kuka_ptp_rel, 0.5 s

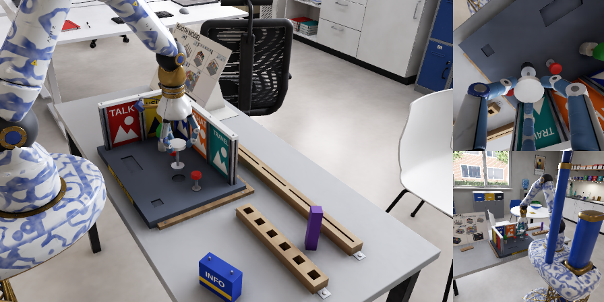R joints -3 24 7 119 -4 37 -19, 450 63 143, 1 1 -100, 86 51 1, 46, tips 0 -30 146, 26 15 146, -28 16 146. Torso joints 575. Base. Camera 42 -822 735, 46 71 -54, 85 -53 2

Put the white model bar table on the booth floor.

PTP_REL {A1 0.09, A2 1.94, A3 -0.30, A4 0.41, A5 -0.39, A6 -2.33, A7 -0.03}
GRIP(30.8)
SET_middle({middle_x -0.3, middle_y -1.5, middle_z -0.4})
